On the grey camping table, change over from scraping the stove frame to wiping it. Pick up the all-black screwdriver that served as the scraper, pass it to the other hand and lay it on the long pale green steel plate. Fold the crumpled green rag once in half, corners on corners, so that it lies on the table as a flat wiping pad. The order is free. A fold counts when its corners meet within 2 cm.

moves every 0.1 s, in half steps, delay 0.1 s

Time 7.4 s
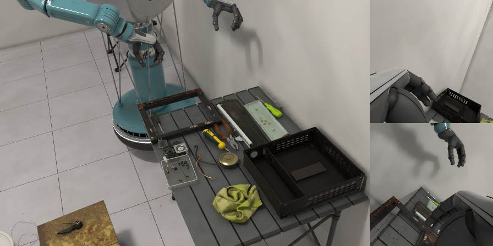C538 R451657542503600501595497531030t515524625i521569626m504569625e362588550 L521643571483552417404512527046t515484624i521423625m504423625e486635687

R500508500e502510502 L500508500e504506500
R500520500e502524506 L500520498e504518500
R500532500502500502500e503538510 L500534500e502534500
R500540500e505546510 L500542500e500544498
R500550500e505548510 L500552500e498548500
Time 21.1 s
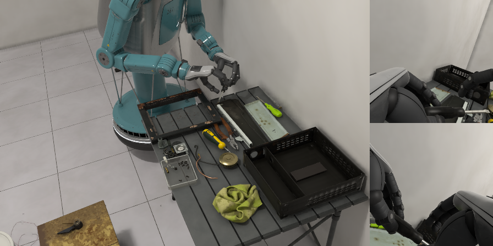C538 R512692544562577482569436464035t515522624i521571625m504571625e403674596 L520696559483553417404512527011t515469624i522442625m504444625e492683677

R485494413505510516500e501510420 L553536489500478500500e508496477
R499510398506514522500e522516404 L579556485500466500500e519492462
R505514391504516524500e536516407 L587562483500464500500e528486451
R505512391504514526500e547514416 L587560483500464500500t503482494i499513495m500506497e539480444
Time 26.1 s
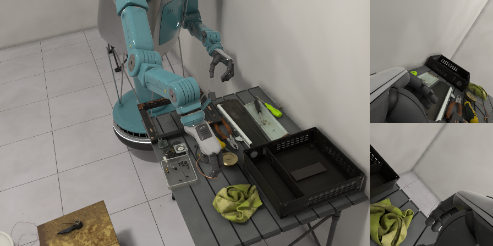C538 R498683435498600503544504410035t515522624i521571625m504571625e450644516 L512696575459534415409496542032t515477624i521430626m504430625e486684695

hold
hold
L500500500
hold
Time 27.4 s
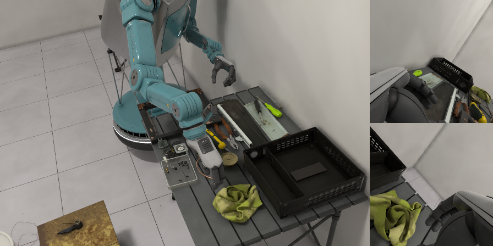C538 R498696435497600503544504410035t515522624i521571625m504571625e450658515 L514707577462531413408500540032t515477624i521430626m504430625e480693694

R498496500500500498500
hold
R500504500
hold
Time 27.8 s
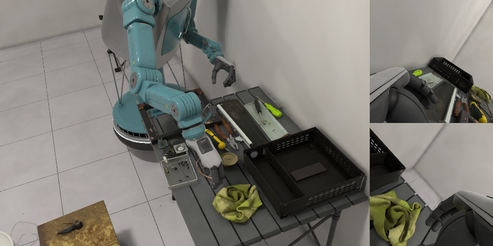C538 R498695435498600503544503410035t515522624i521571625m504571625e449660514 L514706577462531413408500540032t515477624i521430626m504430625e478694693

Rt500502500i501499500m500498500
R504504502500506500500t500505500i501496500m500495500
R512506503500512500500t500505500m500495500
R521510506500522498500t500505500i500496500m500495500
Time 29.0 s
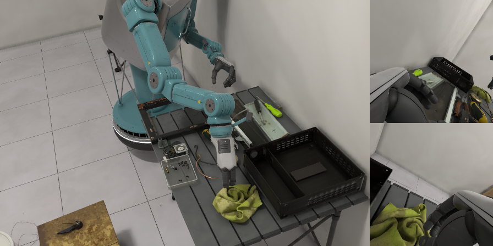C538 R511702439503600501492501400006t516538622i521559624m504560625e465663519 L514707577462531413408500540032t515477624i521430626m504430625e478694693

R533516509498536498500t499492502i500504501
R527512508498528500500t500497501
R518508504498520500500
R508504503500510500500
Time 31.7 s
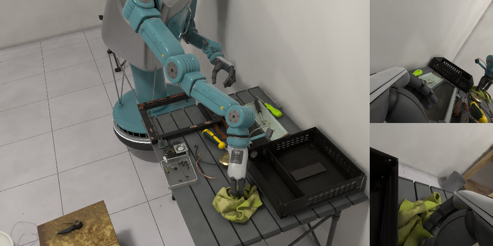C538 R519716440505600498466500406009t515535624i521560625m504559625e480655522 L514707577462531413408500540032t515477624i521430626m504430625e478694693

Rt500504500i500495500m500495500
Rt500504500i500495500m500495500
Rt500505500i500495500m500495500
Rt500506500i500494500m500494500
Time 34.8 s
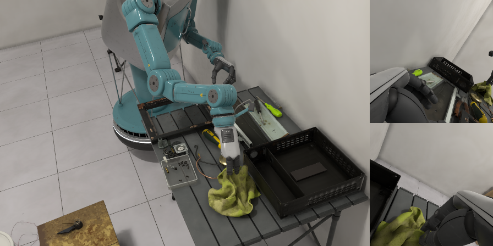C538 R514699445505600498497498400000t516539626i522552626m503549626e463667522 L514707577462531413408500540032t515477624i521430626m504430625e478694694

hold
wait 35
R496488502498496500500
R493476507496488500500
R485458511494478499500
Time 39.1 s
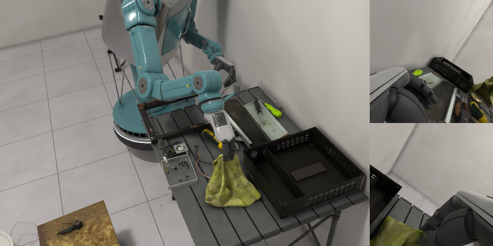C538 R510685448507599491520490403000t516539626i522552626m503549626e454669521 L514707577462531413409500540032t515477624i521430626m504430625e478694694

R477432518490466499500
R477432518490466499500
R477432518490466497500
R477434516488466497500i496473486
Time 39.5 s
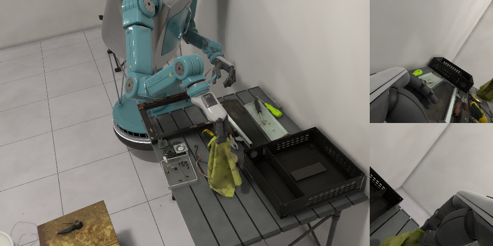C538 R506671452511598485543482412000t516540626i522552626m503549626e443668519 L514707577462531413409500540032t515477624i521430626m504430625e478695694

R479438516490468499500
R485450513492476499500
R489466509494484499500
R494484504498492500500
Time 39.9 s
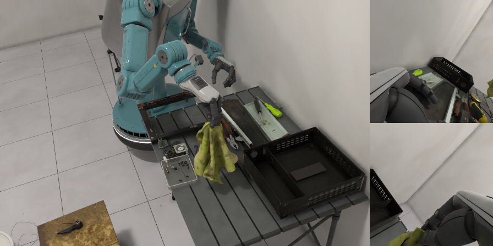C538 R502659455516597480559475424000t516540626i522553626m503549626e437665517 L514707577462531413409500540032t515477624i521430626m504430625e478695694

hold
hold
hold
hold
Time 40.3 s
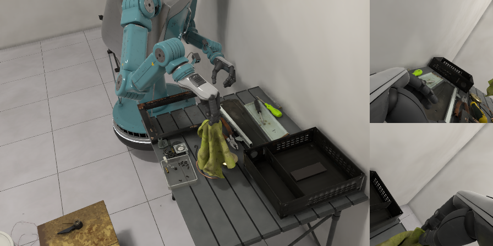C538 R502658455516597480561474425000t516540626i522553626m503549626e436664517 L514707577462531413408500540032t515477624i521430626m504430625e478695693

R500498500 L500498500
R498488500e494486501 L500488500500500498500e498490500
R498472500500500498500e488468501 L500474500e496478498
R498456500e486452501 L500460500e494464497
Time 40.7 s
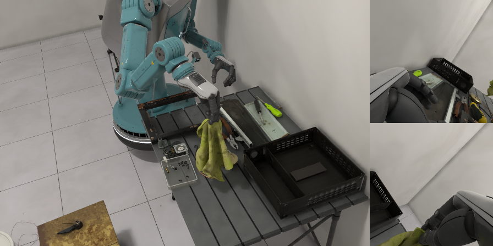C538 R502656455516597480561474425000t516540626i522553626m503549626e435663517 L514705577462531413408500540032t515477624i521430626m504430625e478694693

R498450502e488444501 L500450500500500500500e492458497
R498444500e490440499 L500444500e490456497
R500446500e492442501 L498446500e490458497
R502454500e492448503 L500454500e494458499
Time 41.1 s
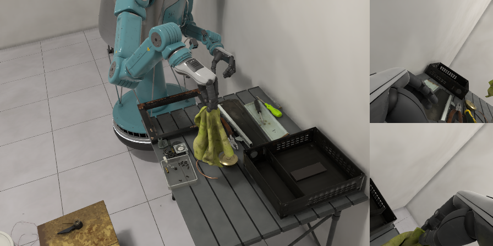C538 R501645455517597480561474425000t516540626i522553626m503549626e433651516 L514694577462531413408501540032t515477624i521430626m504430625e476686693

R500456500e492450505 L500458500500500500500e496458498
R500458500e492452505 L500458500e498458500
R500460500e495452506 L500460500e498458500
R500460500e495452506 L500460500e498458500
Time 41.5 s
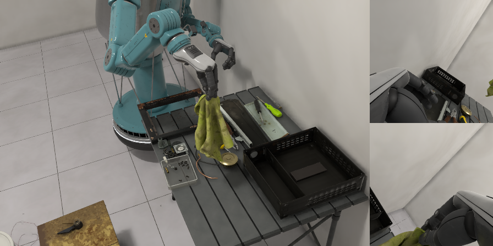C538 R501635455517597480561474425000t516540626i522553626m503549626e432637517 L514684577462531413408501540032t515477624i521430626m504430625e475675692

R502460500e494450504 L500458500e496458498
R502468500e495454506 L500466500e498458500
R502480498e495462508 L500478500500500502500e502462502
R502494500 L500492502
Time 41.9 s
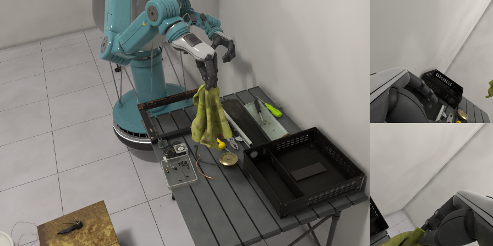C538 R501628455517597480561474425000t516540626i522553626m503549626e431630518 L514677577462531413408501540032t515477624i521430626m504430625e475668692

R502502500
hold
hold
hold
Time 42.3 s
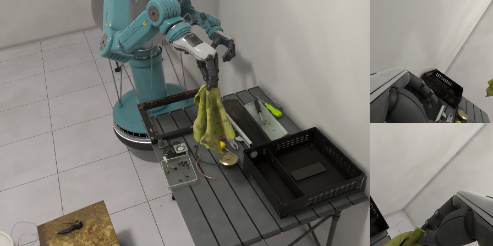C538 R502628455517597480561474425000t516540626i522553626m503549626e431628519 L514677577462531413408500540032t515477624i521430626m504430625e475666692

hold
hold
R499500506500498500500
R499504512500496500500
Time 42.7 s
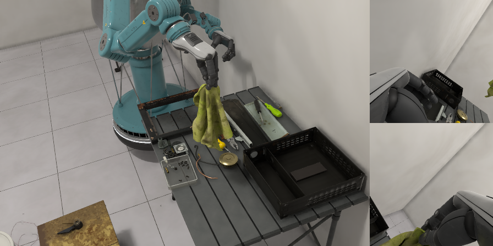C538 R502628455517597480561474425000t516540626i522553626m503549626e431627519 L514677577462531413408500540032t515477624i521430626m504430625e475666692

R502508522502494500500
R503512534502492498500
R502516548502488498500
R503522558504484498500
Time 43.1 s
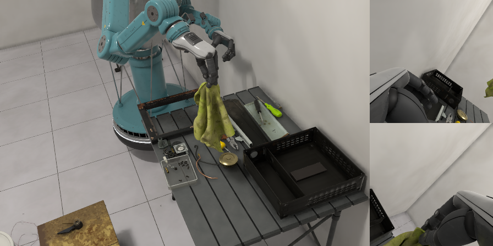C538 R502630461519596481564474428000t516540626i522553626m503549626e429630520 L514676577462531413408500540032t515477624i521430626m504430625e475666692

R506528570506482496500
R505530580505480494500
R506534590505476494500
R506536596506474496500
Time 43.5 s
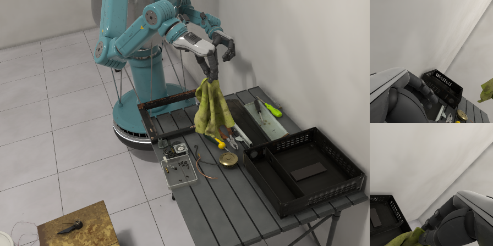C538 R503636476524596487572473436000t517540626i522553626m503548626e423637526 L514676577462531413408500540032t515477624i521430626m504430625e475666692

R506538598506474496500
R506536598505476494500
R506536598505476494500
R506538598505474494500
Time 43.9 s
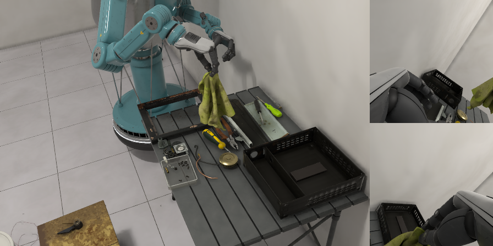C538 R505644497530595495581472449000t517540626i522553626m503548626e418645535 L514676577462531413408500540032t515477624i521430626m504430625e475666692

R508536594505476494500
R507532588506478496500
R506528576506480496500
R503526564504482496500e487518535
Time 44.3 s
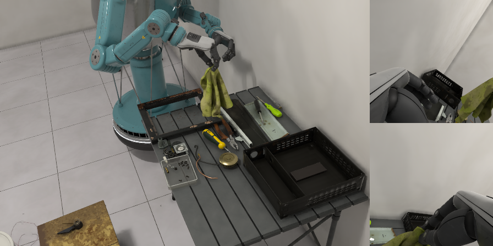C538 R506651516534594503588470463000t517540626i522553626m504548626e413651544 L514676577462531413408500540032t515477624i521430626m504430625e475666692

R502520552504486496500
R503514540504490498500
R502510526502492500500
R501508516502494500500
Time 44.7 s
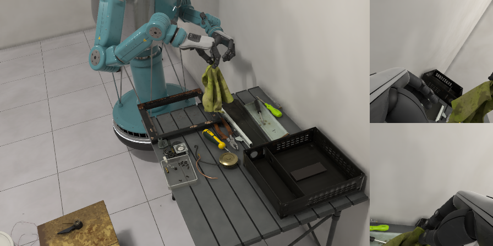C538 R507655527536593508590468470000t517540626i522553626m504548626e410654550 L514676577462531413408500540032t515477624i521430626m504430625e475666692

R501504508
hold
hold
hold
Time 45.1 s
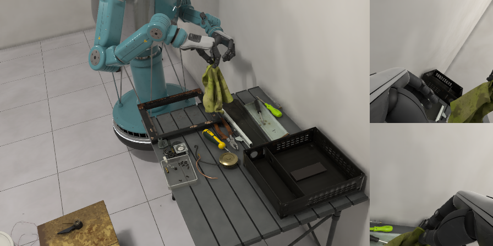C538 R507655528535593510591468472000t517540626i522553626m504548625e410655551 L514676577462531413408500540032t515477624i521430626m504430625e475666692

hold
hold
hold
hold
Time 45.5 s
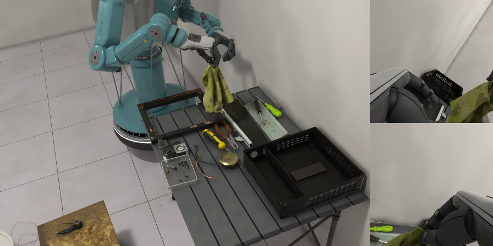C538 R507655528535593510591468472000t517540626i522553626m504548625e410655551 L514676577462531413408500540032t515477624i521430626m504430625e475666692

hold
hold
hold
hold
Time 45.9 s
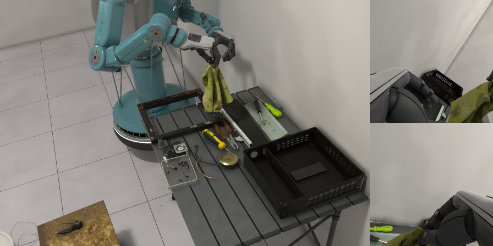C538 R507655528535593510591468472000t517540626i522553626m504548625e410655551 L514676577462531413408500540032t515477624i521430626m504430625e475666692

hold
hold
hold
hold
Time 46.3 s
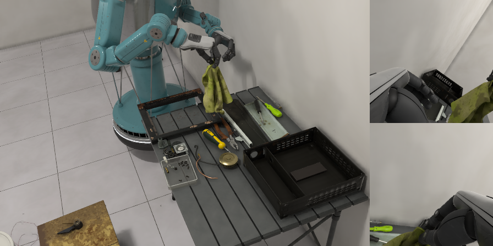C538 R507655528535593510591468472000t517540626i522553626m504548625e410654551 L514676577462531413408500540032t515477624i521430626m504430625e475666692

hold
hold
hold
hold
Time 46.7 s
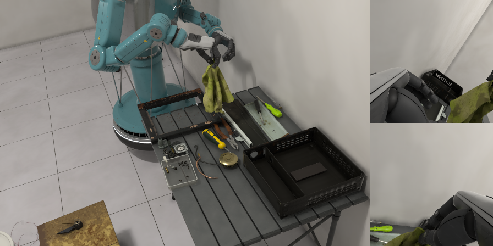C538 R507655528535593510591468472000t517540626i522553626m504548625e410654551 L514676577462531413408500540032t515477624i521430626m504430625e475666692

hold
hold
hold
hold
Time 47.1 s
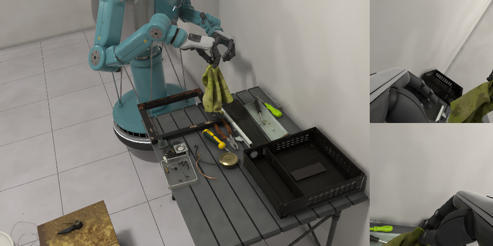C538 R507655528535593510591468472000t517540626i522553626m504548625e410655551 L514676577462531413408500540032t515477624i521430626m504430625e475666692

hold
hold
hold
hold
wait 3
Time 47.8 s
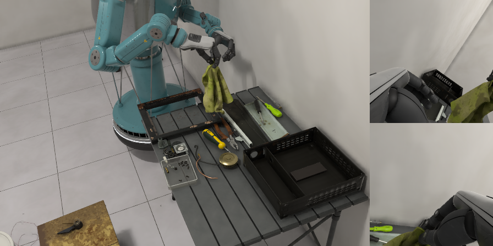C538 R507655528535593510591468472000t517540626i522553626m504548625e410655551 L514676577462531413408500540032t515477624i521430626m504430625e475666692

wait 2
R500500502 L502502498i500499500
R500498502500502500500 L507504491496498502500t500505500i500495500m500495500
R502498504500506500500 L517508483490496505500
R504496506502510500500 L530514469481494508500
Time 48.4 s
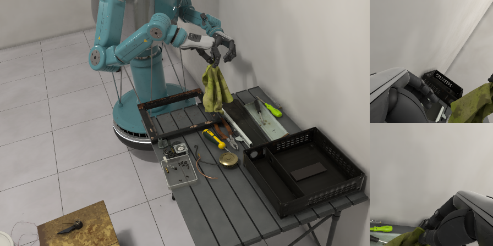C538 R507655529536593509590469471000t517540626i522553626m504548626e410655551 L515677576462529412408500539037t515479624i521427626m504427625e476666692

R507494507504516502500 L541520460475492510500
R509490511506522501500 L548522456473490510500
R509488515506528501500 L549522458475488510500
R509488517506532503500 L541520466479490508500
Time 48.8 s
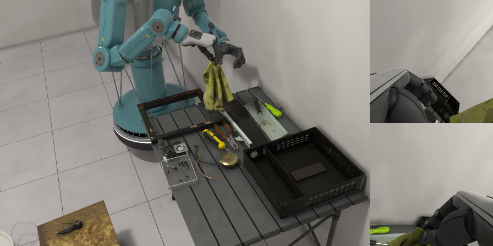C538 R509654531536593508586470458000t517540626i522553626m504548626e413657553 L524680567466510406406500534041t515481624i521425626m504425625e493666688

R512486519508534503500 L528512478484494505500
R514484519508536503500 L515506491
R514484519508536503500
R514486519508536503500
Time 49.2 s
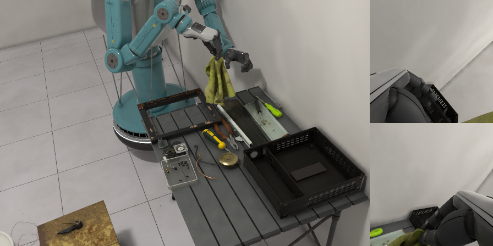C538 R511650535535594504571476434000t517540626i522553626m504548626e425661559 L529682563470500405405500530041t515481624i521425626m504425625e506662682

R514486519508534501500
R513486517508532501500
R511486517508530503500
R509488513506526503500
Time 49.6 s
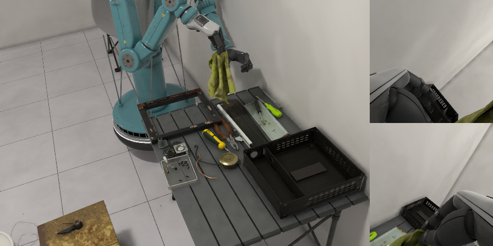C538 R514648538535594501555481419000t516540625i522553626m503548626e434663562 L529682563470500405405500530041t515481624i521425626m504425625e506662682

R505492512504520502500e532496499
R503496508502512502500e515494489
R502496504502508502500e507494485
hold
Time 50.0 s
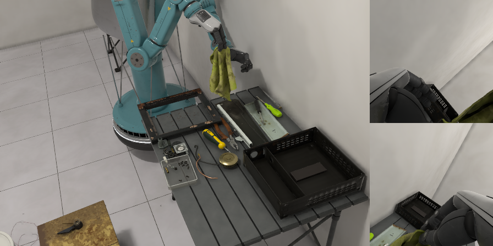C538 R515646540534594500544484412000t516540625i522553626m503548626e442662562 L529682563470500405405500530041t515481624i521425626m504425625e506662682

hold
hold
hold
hold
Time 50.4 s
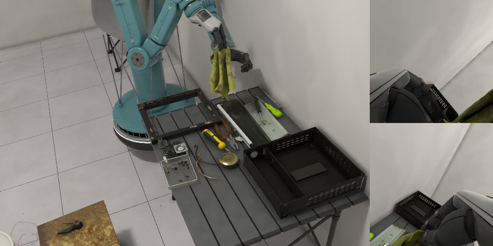C538 R515646540533594500544484411000t516540625i522553626m503548626e442662562 L529682563470500405405500530041t515481624i521425626m504425625e506662682

L489496493498494500500t500496500i500504500m500503500
L479494486498488500500t500494500i500506500m500505500
L470492474498480500500i500506500m500505500
L467492465498476500500t500496500i500504500m500505500e426504454
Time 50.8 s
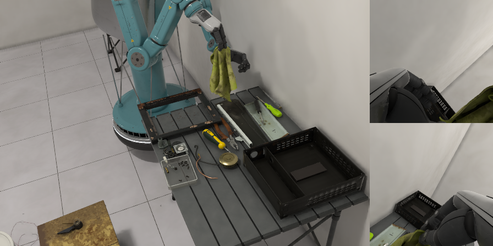C538 R515646540533594500544484411000t516540625i522553626m503548626e442661562 L525681560477499403403500523032t515476624i521431626m504429625e497663679

L476494458496480502500t500496499i500504499m500501499e464494449
L494496456t501486497i500510498m500504499e502486450
L505498465498496500500t500499500i500502500m500501500e517484460
R500500500 L504500476t501492498i500505498m500504499e516488473
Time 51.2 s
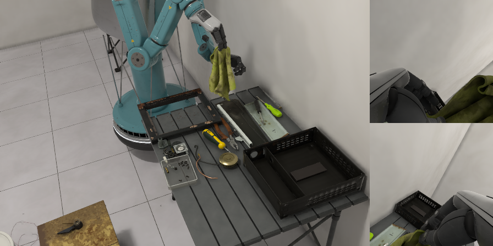C538 R515646540533594500544484411000t516540625i522553626m503548626e443662562 L523680553486497401401500514018t516468623i521438624m504433624e493662671

Lt499506502i500495501m500500501e509494485
L502500496
hold
hold
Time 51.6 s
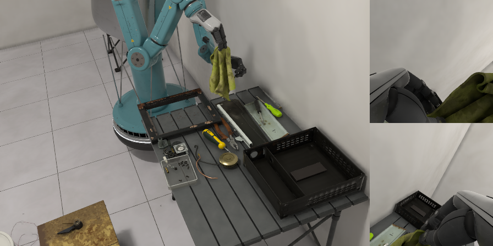C538 R515646540533594500544484411000t516540625i522553626m503548626e442662562 L524680550487497401401500513024t515472624i521434625m504433625e495660667

Lt500501500
hold
Lt500496500i500502500m500502500
Lt500494500i500505500m500505500
Lt500494500i500505500m500505500
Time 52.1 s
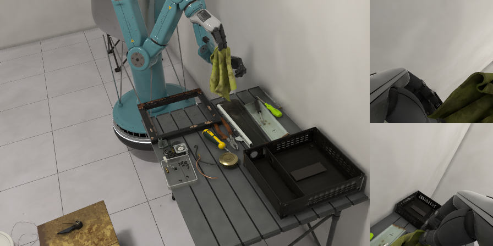C538 R515646540533594500544484411000t516540625i522553626m503548626e442662562 L524680550487497401401500513024t515473625i521434625m504433625e495660667

Lt500494500i500505500m500505500
Lt500495500i500505500m500505500
Lt500495500i500505500m500506500
Lt500495500i500506500m500506500
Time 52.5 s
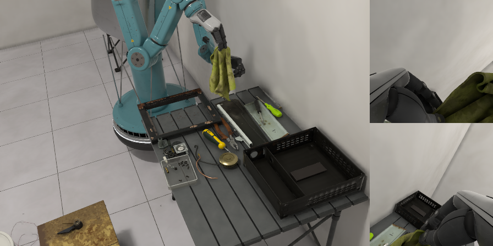C538 R515646540533594500544484411000t516540625i522553626m503548626e442662562 L524680550487497401401500513009t515464625i521441626m504441626e495660667

Lt500495500i500506500m500506500
Lt500494500i500506500m500506500
Lt501489496i500508497m500505498
L500500498t503474489i499518492m501509495
